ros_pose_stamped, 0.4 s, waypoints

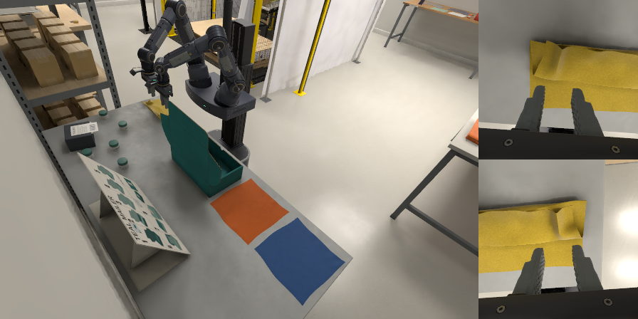R 456 -85 76, 2 -1 -100, 0 -100 1, 31. L 457 70 78, 2 0 -100, 0 -100 0, 30. Base. Camera 1037 1215 885, -53 -49 -69, -74 67 10
right_pose: {position: {x: 0.4557, y: -0.0845, z: 0.0761}, orientation: {x: 1.000, y: 0.000, z: 0.008, w: 0.003}}
right_gripper: {position: 0.0310}
left_pose: {position: {x: 0.4566, y: 0.0702, z: 0.0781}, orientation: {x: -1.000, y: 0.000, z: -0.010, w: 0.000}}
left_gripper: {position: 0.0297}
base: {forward: 0.0000, left: 0.0000, turn_left: 0.000}

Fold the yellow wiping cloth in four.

right_pose: {position: {x: 0.4963, y: -0.0862, z: 0.0470}, orientation: {x: 0.996, y: 0.001, z: -0.085, w: 0.001}}
right_gripper: {position: 0.0299}
left_pose: {position: {x: 0.5020, y: 0.0701, z: 0.0493}, orientation: {x: -0.996, y: 0.000, z: 0.086, w: 0.000}}
base: {forward: 0.0000, left: 0.0001, turn_left: 0.000}
